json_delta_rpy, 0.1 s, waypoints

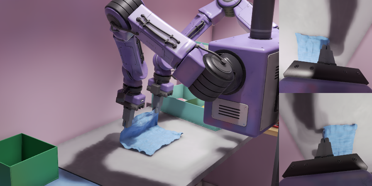R 497 -100 97, 14 2 -99, -99 -8 -14, 2. L 481 96 97, 14 2 -99, 99 9 15, 2. Base. Camera -424 1126 625, 61 -74 -29, -77 -64 2

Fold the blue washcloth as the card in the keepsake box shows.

{"right": {"position": {"x": -35.9, "y": -3.5, "z": -4.3}, "rotation": {"roll": -0.1, "pitch": -0.9, "yaw": 0.0}, "grip": 0.00}, "left": {"position": {"x": -35.9, "y": -3.5, "z": -4.3}, "rotation": {"roll": 0.2, "pitch": -1.3, "yaw": 0.0}, "grip": 0.00}, "base": {"forward": 0.0, "left": 0.0, "turn_left": -0.1}}
